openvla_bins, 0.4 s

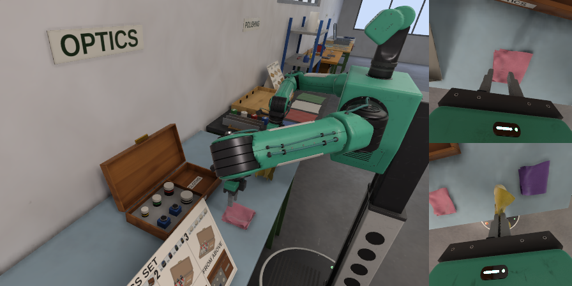R 277 6 1272, -7 87 48, 46 -40 79, 2. L 75 240 1074, -5 87 49, 45 -41 79, 33. Base. Camera 829, 6 -87 -48

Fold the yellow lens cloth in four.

106 160 113 128 128 128 0 128 128 128 128 128 128 76 128 128 128
